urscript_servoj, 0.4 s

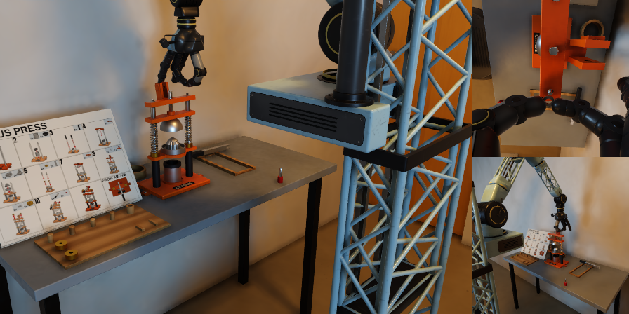R joints -11 30 -14 114 12 37 -10, 657 1 331, 1 1 -100, 100 0 1, 7, tips 0 -18 159, 30 100 174, 0 12 160, -30 104 172. Torso joints 617. Base. Camera -519 963 629, 66 -67 -34, -71 -71 1
servoj([-0.1895, 0.5261, -0.2356, 1.9813, 0.2039, 0.6501, -0.1755])
rq_move(243)
set_thumb([0.000, -0.018, 0.159])
set_index([0.030, 0.100, 0.174])
set_middle([0.000, 0.012, 0.160])
set_ring([-0.030, 0.104, 0.172])
set_torso([0.617])
set_base([0.000, 0.000, 0.0000])

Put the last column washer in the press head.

servoj([-0.1834, 0.5463, -0.2293, 1.9824, 0.2088, 0.6260, -0.1802])
rq_move(255)
set_thumb([0.000, -0.014, 0.157])
set_middle([0.000, 0.006, 0.157])
set_ring([-0.030, 0.105, 0.172])
set_base([0.000, 0.000, -0.0001])
